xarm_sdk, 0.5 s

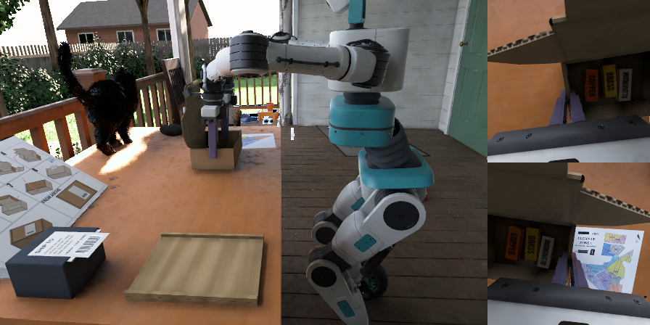R 536 -52 64, 7 1 -100, 14 -99 0, 9. L 504 171 63, 7 1 -100, 14 -99 0, 9. Base. Camera 127 1146 413, 25 -90 -35, -97 -25 -5
right.set_servo_cartesian([535.8, -51.8, 63.8, 180.0, -4.1, 8.1])
right.set_gripper_position(58)
left.set_servo_cartesian([503.6, 171.4, 63.0, 179.8, -3.9, 8.2])
left.set_gripper_position(58)
base.move(0.0, 0.0, 0.0)

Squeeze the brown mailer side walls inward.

right.set_servo_cartesian([520.0, -38.3, 58.4, 180.0, -4.0, 3.4])
right.set_gripper_position(0)
left.set_servo_cartesian([505.9, 187.4, 58.2, 180.1, -3.9, 3.6])
left.set_gripper_position(0)
base.move(0.0, -0.1, 0.0)
